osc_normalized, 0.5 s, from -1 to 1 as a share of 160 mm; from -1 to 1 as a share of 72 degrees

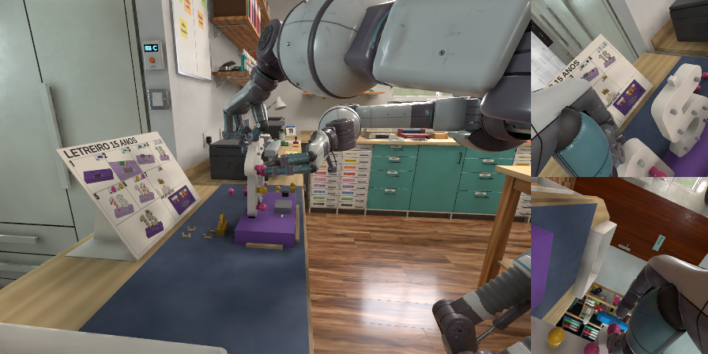R 746 103 208, 96 19 -20, -19 98 0, 13, tips 21 35 153, 23 82 155, 9 54 89. L 819 71 248, 1 0 -100, -91 42 -1, 0, tips 30 -55 100, 26 -60 154, 8 -55 93. Base. Camera 683 716 354, 12 -96 -27, -99 -13 0

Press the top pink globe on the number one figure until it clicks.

[0.000, 0.137, -0.006, 0.000, 0.000, 0.000, 0.78, -0.001, -0.006, 0.003, 0.000, 0.000, 0.000, 0.000, 0.001, 0.009, 0.000, 0.000, 0.000, 0.000, 0.000, 0.000, 1.00, 0.000, 0.000, 0.000, 0.000, 0.000, 0.000, 0.000, 0.000, 0.000, 0.000, 0.000, 0.000]
